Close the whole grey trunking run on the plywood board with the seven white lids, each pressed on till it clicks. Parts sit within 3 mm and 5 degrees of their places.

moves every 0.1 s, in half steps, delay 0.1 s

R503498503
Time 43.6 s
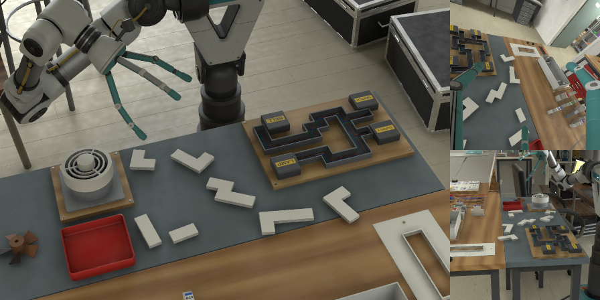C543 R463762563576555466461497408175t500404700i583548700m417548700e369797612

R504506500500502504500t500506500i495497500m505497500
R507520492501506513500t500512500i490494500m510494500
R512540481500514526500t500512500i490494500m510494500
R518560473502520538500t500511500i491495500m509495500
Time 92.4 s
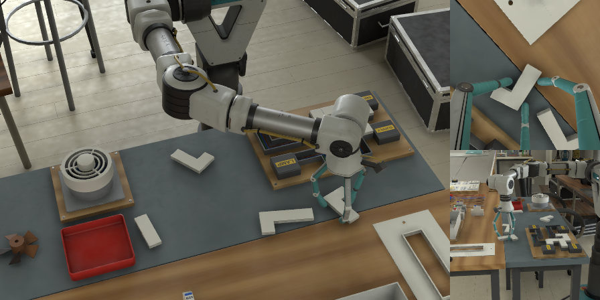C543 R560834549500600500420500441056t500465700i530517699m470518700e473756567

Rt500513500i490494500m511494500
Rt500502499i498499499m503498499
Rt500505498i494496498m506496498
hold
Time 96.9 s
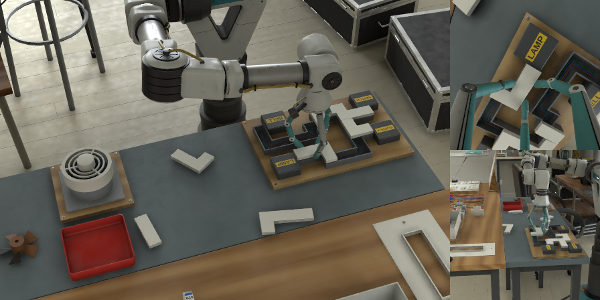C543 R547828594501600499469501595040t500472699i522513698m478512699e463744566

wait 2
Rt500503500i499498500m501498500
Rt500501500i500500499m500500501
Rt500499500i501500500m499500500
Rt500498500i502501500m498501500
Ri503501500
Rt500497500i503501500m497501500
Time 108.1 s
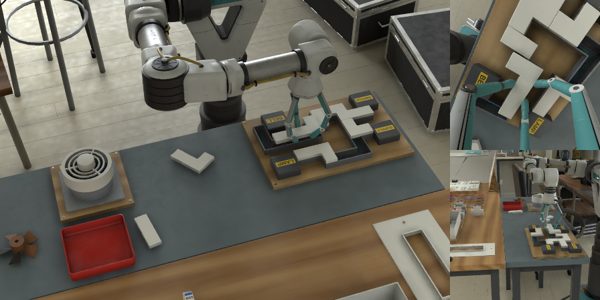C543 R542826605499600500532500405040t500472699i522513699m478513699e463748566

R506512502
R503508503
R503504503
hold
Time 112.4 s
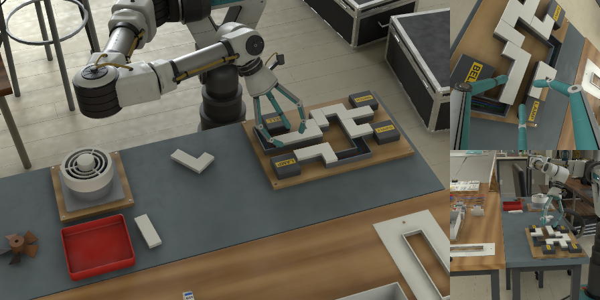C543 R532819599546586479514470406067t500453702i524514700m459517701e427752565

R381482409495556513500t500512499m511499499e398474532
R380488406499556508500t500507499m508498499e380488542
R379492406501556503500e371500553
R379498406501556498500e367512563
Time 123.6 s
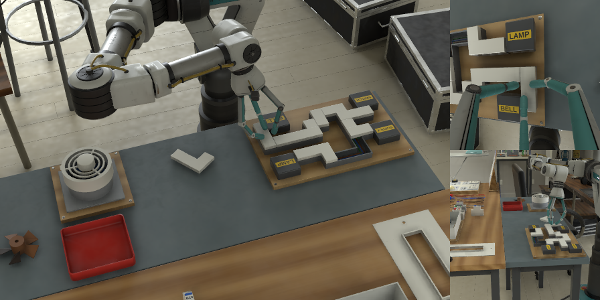C543 R518826608528596492408529525024t500480699i518505696m484505696e425753565

Ri500507504m497507504
Ri500509505m497508505
Ri500510506m496509506
R509524499i500511506m496510506
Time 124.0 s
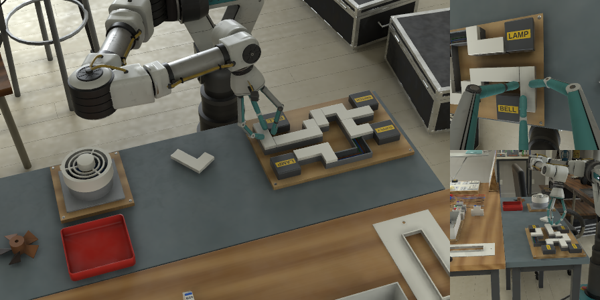C543 R518826608528596492408529525024t500480699i518505696m484505696e425753565

R509504499i500512506m495511506
R505482498499502502500t500496500i504515506m491514506
R480462492496512505500t500490500i511518505m485517505
R445448486493524508500t500486500i519519502m479518502e455450516
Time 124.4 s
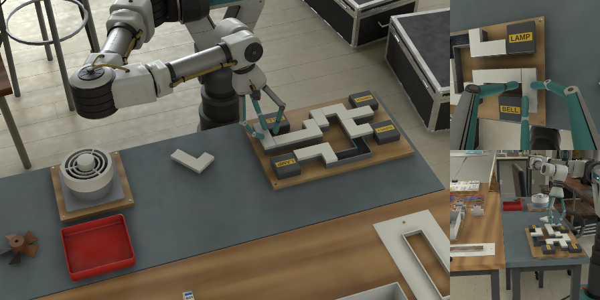C543 R519824607527596492408529526032t500477699i517513701m481513701e426753565

R408448476497542514500i514507499m485509499e427452525
R384462466503556519500i504496497m498497497e403464532
R371482456511566520500i498492497m505492497e380490542
R366496452517572518500i497494498m506493498e360508553
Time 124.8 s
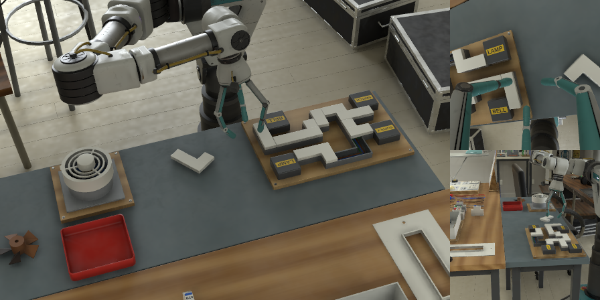C543 R501817601515598486417520552062t500465699i532521700m467521700e412745570

R365508454518574514500
R367522455519574512500
R381536458519566512500i500499500
R400548464520556510500
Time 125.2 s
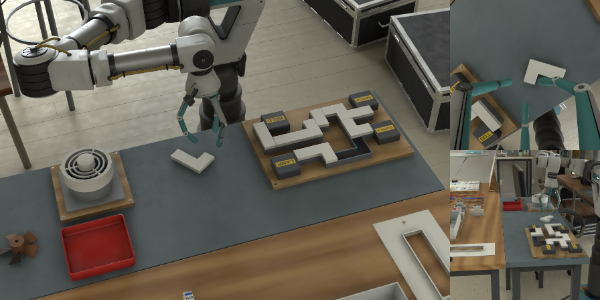C543 R478820594504600493445508583058t500465699i530518699m470518699e388750581

R432554475514540508500
R458552485509524506500
R481536494503512503500
R494518500
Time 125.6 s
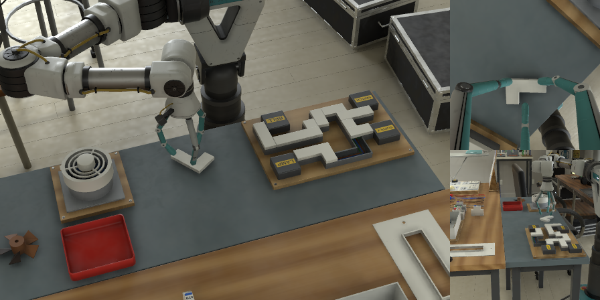C543 R468828591501600500461500592058t500465699i531518699m470518699e380756588

hold
hold
hold
R502512501
R502524501
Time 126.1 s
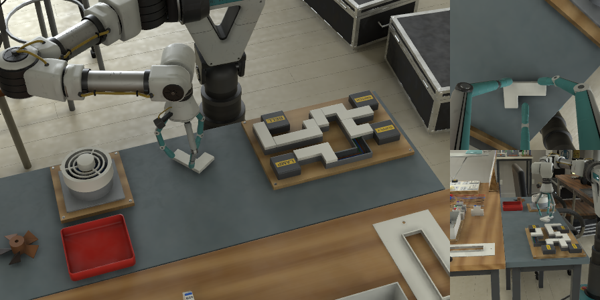C543 R468829591500600500461500592058t500465699i531518699m470518699e379756588

R502528501
R501524503e495504507
hold
hold
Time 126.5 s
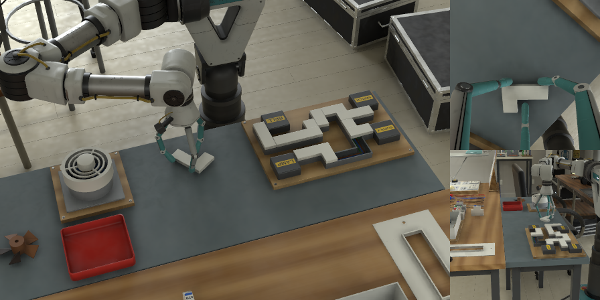C543 R468833590500600500461500592058t500465699i531518699m470518699e379758588

hold
Rt500502500i498499500m502499500
Rt500508500i493496500m507496500
Rt500512500i490494500m510494500
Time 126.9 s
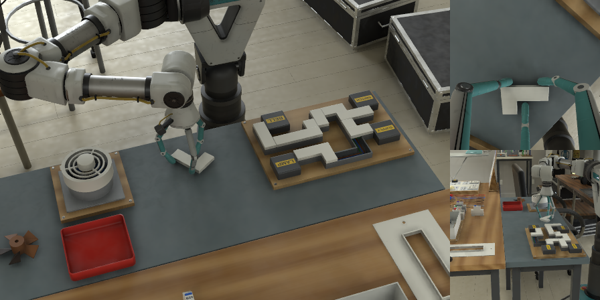C543 R467834591500600500461500592052t500468699i528516699m472517699e379757588

Rt500511500i490494500m510494500
Rt500502499i496498499m504497499
Rt500502498i496499498m507495497
hold
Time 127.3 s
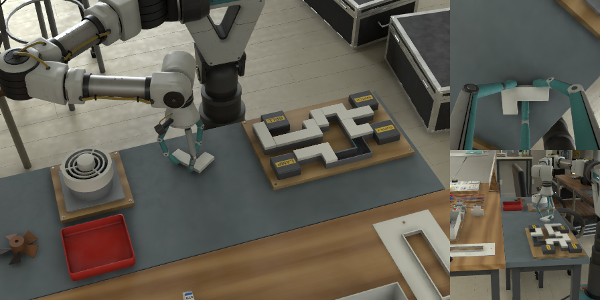C543 R467834591500600500461500592040t500474699i522512699m476514700e379757588

Rt500507499i493498499m510494498
Ri493499499m509494498
hold
Rt500505499m508493498
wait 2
R501488503
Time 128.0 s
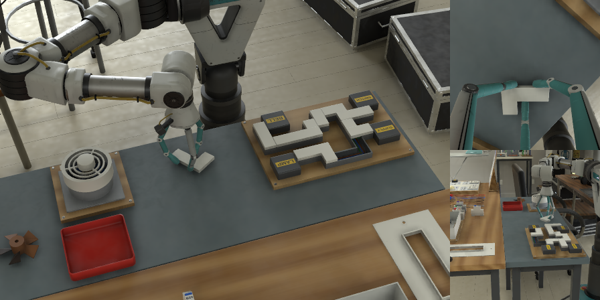C543 R467834591500600500461500592038t500476699i521512699m476514700e379757588

R506474502i494497499m509494498
R523458503500498500500
R547446502500494500500
R585446502500484500500
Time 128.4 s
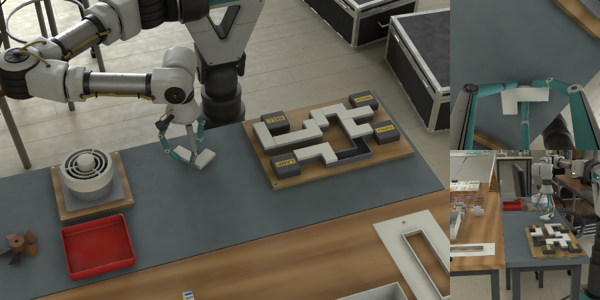C543 R470829591500600500460500592037t500476699i521510699m476514700e382755585

R620450503500474500500
R643460504502466501500e648472417
R654470504500464500500e659476426
R656476503500462500500e662480440
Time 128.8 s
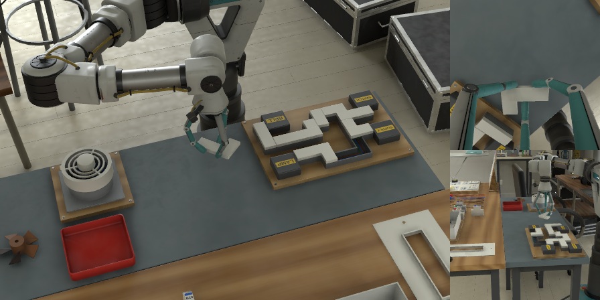C543 R488823590500600501448499585037t500476699i521510699m476514700e398752575

R656482505500460500500i494500499e657488453
R656486505501458498500e655492468
R656490505501458498500
R656492503499460497500
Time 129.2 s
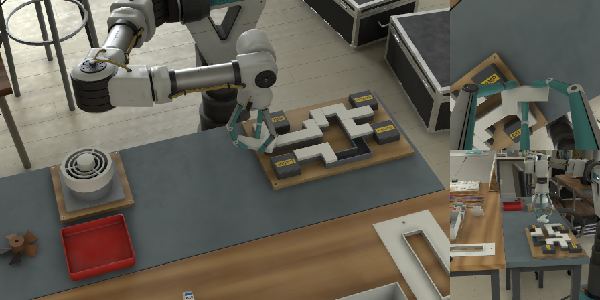C543 R517820590499600501428498569037t500476699i520511699m476514700e433748564

R656496503499460497500
R658498504499458497500
R656500505499458497500
R656504505499458497500
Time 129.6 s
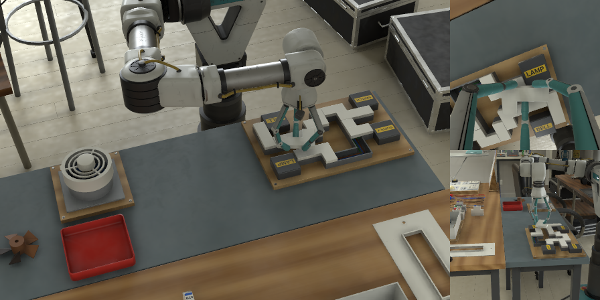C543 R543819590499600501413499550037t500476699i520511699m476514700e459749565

R651506505499458497500
R639510504501462498500
R617512504499468497500
R587516503499476497500
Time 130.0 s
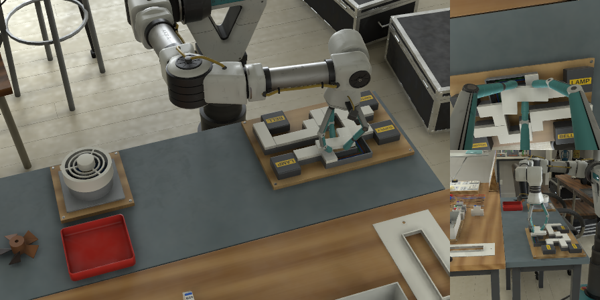C543 R564821590499600502405498531037t500476699i520511699m476514700e476750569

R559516502499482497500
R534512501
hold
hold
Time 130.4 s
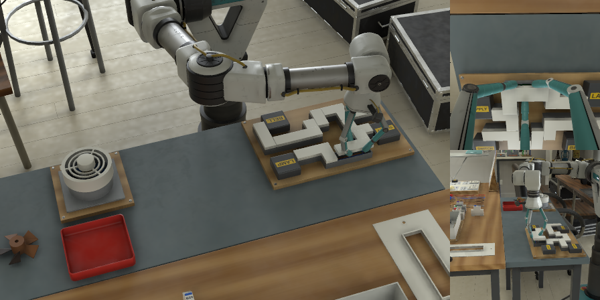C543 R574823590499600501402499522037t500476699i520511699m476514700e486752573

hold
hold
Ri493500498
hold
hold
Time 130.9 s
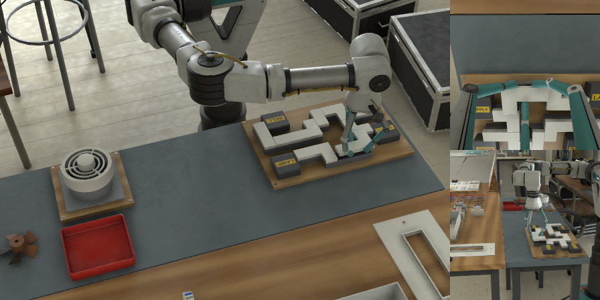C543 R574824590500600501402500522037t500476699i520511699m475514700e487752573

R499498502i495497499
hold
hold
R499508502503498499500
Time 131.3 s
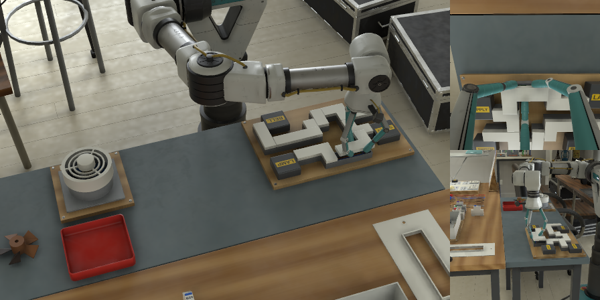C543 R574824589500600501402500522037t500476699i520510699m475514700e487752573

R498516499507498499500
R496520500507498499500
R496516500i495500499
R496512505
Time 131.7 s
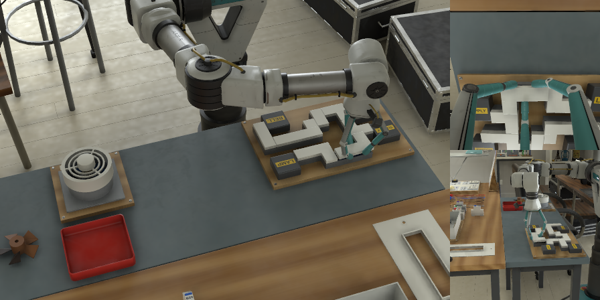C543 R574826589501600504402500521037t500476699i520510699m475514700e486754572

R499510504
hold
hold
hold
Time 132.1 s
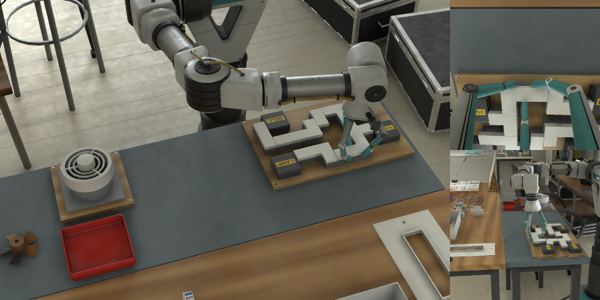C543 R573828590501600505402500521036t500476699i519510699m475514700e485755572

hold
Rt500503500i497499499m509496498
Rt500498500i501502500m504498499
Rt500493501i507505501m499501500
Rt500492501i508506501m498502500
Rt500493501i507505501
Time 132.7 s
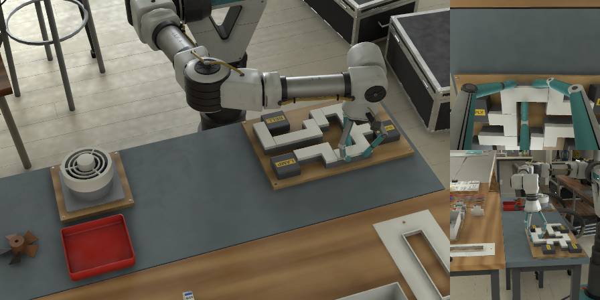C543 R573828590501600505402500521044t500472699i523513699m474514700e485756572

Rt500498500i503502500m499502499
hold
hold
R500490504
R500472504
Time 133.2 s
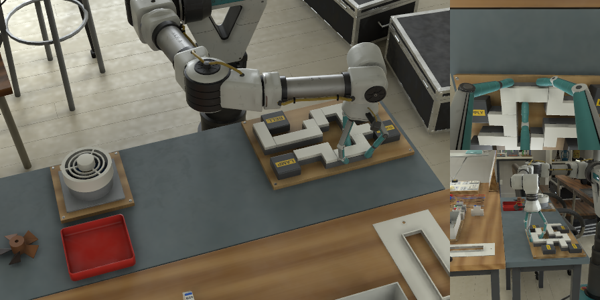C543 R573828589501600505402500521052t500468700i528516699m472516699e485756572

R500464506496500488500t500506500i495497500m504497500
R498470514490500466500t500511500i490495500m509494500
R498484521485502446500t500505500i491495500m509494500
R496492526481502434500t500505500i496498500m504498500
